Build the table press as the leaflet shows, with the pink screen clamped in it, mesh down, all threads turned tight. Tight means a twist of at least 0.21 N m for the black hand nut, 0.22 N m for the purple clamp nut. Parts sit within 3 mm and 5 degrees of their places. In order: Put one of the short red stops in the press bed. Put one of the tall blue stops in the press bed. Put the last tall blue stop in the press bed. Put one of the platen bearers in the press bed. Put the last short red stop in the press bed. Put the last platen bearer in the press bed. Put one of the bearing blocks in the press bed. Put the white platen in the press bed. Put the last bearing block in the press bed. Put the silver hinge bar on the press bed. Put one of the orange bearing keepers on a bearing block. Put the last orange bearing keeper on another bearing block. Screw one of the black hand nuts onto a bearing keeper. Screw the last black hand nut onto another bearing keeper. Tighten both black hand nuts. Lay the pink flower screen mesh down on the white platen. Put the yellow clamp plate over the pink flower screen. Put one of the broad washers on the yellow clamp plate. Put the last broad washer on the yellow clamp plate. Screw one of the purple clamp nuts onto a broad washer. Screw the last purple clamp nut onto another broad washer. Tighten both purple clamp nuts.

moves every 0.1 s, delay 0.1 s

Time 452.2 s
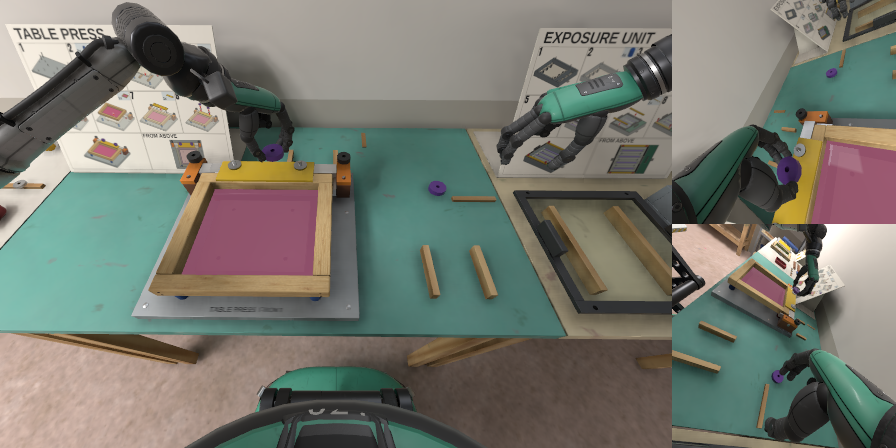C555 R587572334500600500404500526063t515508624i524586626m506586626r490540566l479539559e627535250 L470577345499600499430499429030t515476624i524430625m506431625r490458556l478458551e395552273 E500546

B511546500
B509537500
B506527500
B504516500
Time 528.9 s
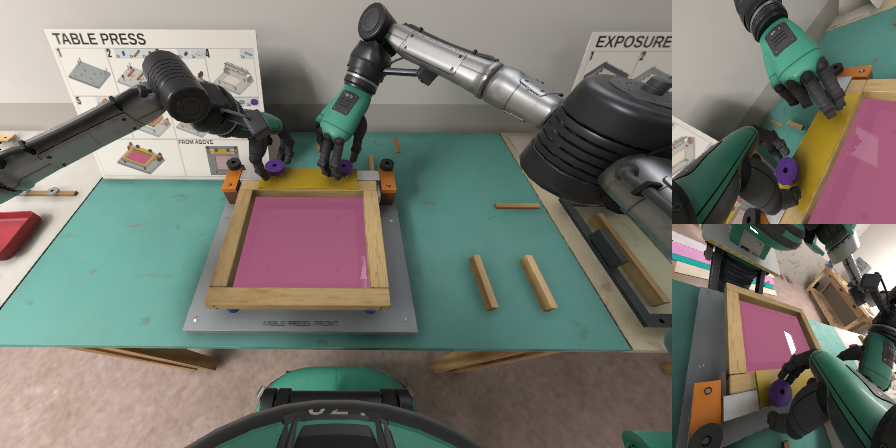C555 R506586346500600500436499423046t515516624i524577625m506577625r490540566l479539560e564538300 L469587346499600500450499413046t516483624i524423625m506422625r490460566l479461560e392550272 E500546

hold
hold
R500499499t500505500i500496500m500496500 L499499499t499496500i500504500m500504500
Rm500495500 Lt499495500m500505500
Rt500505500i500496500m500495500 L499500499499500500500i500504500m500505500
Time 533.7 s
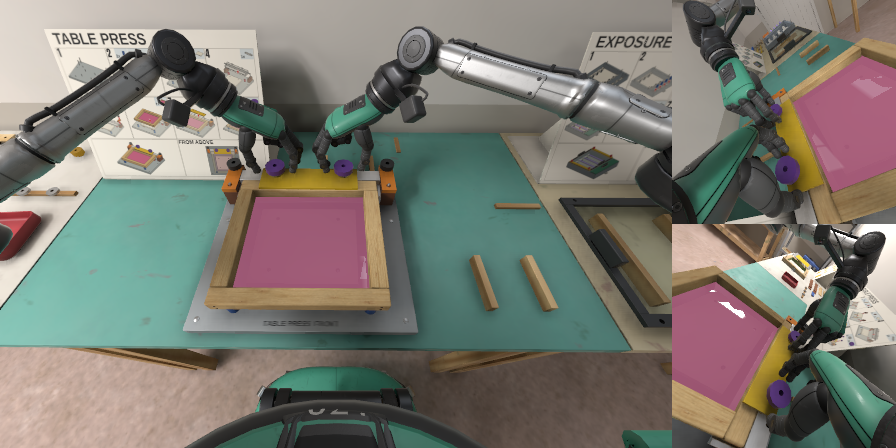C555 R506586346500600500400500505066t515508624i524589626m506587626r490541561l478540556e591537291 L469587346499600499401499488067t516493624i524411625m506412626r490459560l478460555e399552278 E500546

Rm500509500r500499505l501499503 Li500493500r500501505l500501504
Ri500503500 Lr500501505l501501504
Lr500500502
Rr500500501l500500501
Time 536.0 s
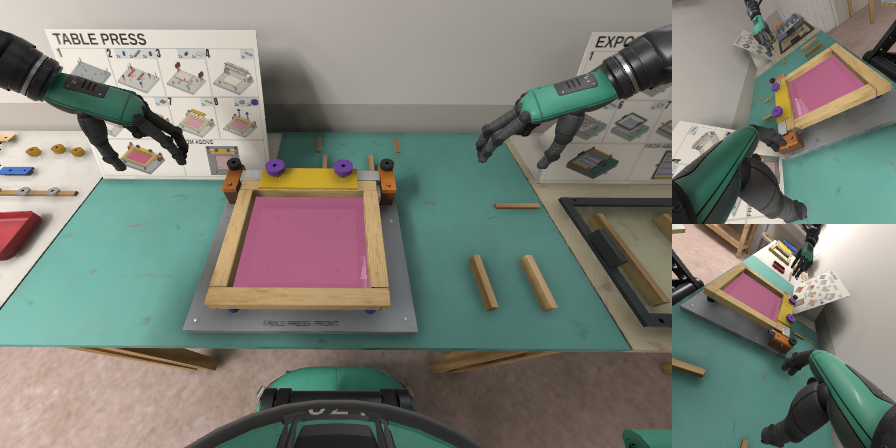C555 R583572334499600500403500525084t515497624i523596625m507596626r490540566l479539559e626532251 L420572333499600500403499474083t515502624i524404625m506404626r490460566l479461559e378540251 E500546

hold
hold
hold
hold
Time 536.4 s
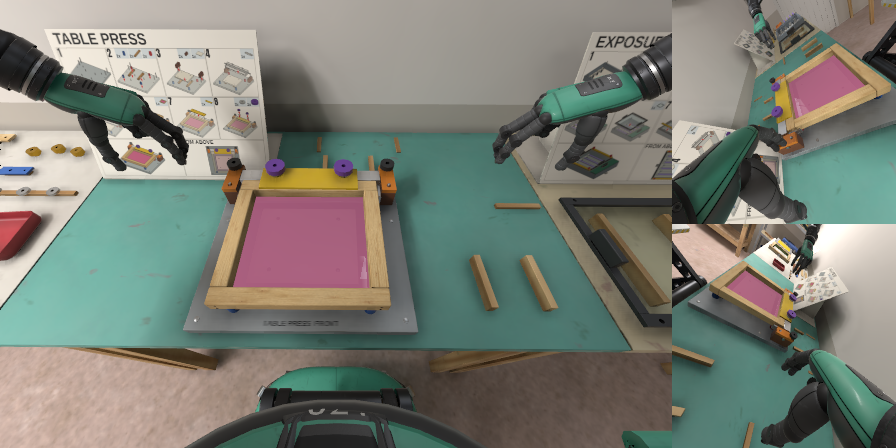C555 R587572334500600500403500525084t515497624i523596625m507596626r490540566l479539559e627532251 L420573333499600499403499474083t515502624i524404625m506404626r490460566l479461559e378540251 E500546

hold
hold
hold
hold
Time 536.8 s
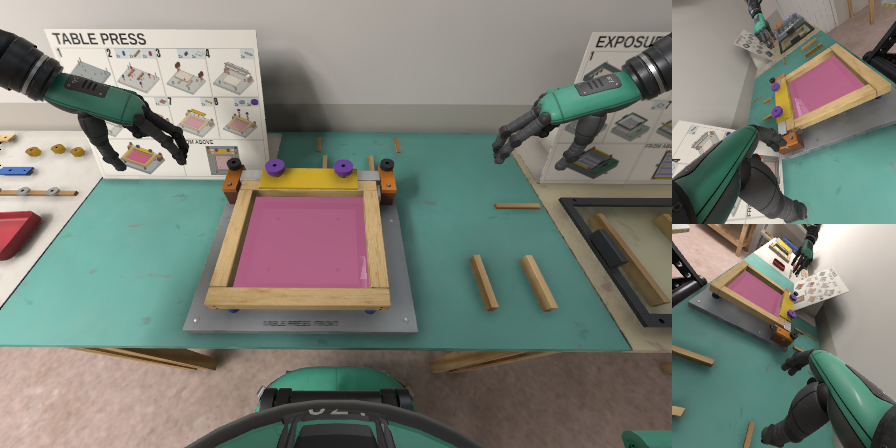C555 R587572334500600499403501525084t515497624i523596625m507596626r490540566l479539559e627532251 L420572333499600499403499474083t515502624i524404625m506404626r490460566l479461559e378540251 E500546

hold
hold
hold
hold
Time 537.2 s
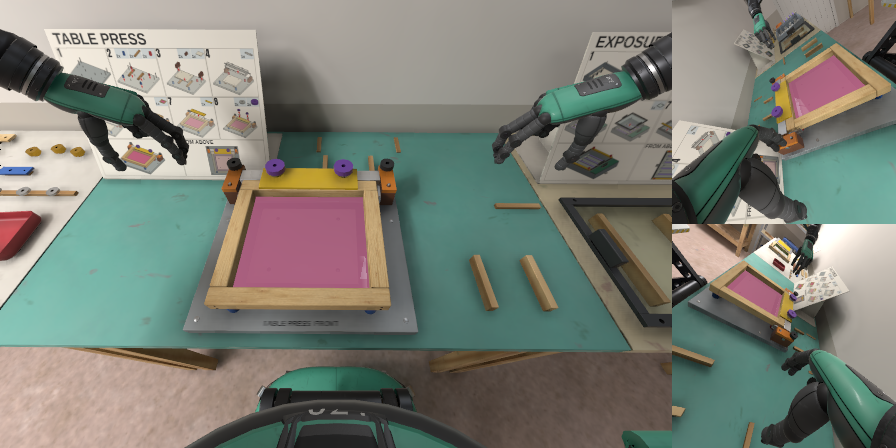C555 R587572334500600499403501525084t515497624i523596625m507596626r490540566l479539559e627532251 L420573333499600499403499474083t515502624i524404625m506404626r490460566l479461559e378540251 E500546

done
